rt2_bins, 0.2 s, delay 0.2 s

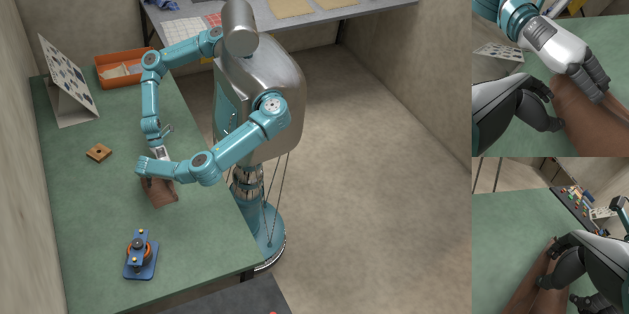R 386 -11 42, 1 0 -100, 0 100 0, 50, tips 15 14 124, 21 79 125, 4 79 125. L 470 -3 51, 0 0 -100, 0 100 0, 49, tips 15 -15 125, 21 -79 125, 4 -79 126. Base. Camera 674 1238 1512, -30 -61 -73, -91 41 3

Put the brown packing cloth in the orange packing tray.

0 128 128 124 128 128 128 123 128 128 128 128 128 128 128 128 128 126 127 122 128 128 128 124 128 128 128 128 128 128 128 128 128 128 128 128
